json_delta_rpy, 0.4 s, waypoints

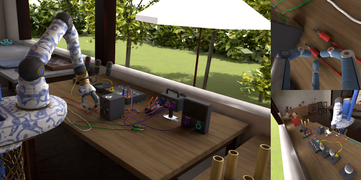R 445 58 777, 4 -55 -83, -6 83 -55, 27, tips 0 -22 133, 19 11 133, -19 11 133. Base. Camera -415 -1159 1376, 67 68 -31, 72 -69 5

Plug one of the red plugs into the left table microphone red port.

{"arm": {"position": {"x": -0.9, "y": -1.1, "z": -12.9}, "rotation": {"roll": -0.1, "pitch": 0.0, "yaw": -0.2}, "thumb": {"thumb_x": 0.0, "thumb_y": -0.2, "thumb_z": 0.0}, "index": {"index_x": 0.1, "index_y": 0.1, "index_z": -0.1}, "middle": {"middle_x": -0.1, "middle_y": 0.1, "middle_z": -0.1}}, "base": {"forward": 0.4, "left": 0.0, "turn_left": 0.1}}
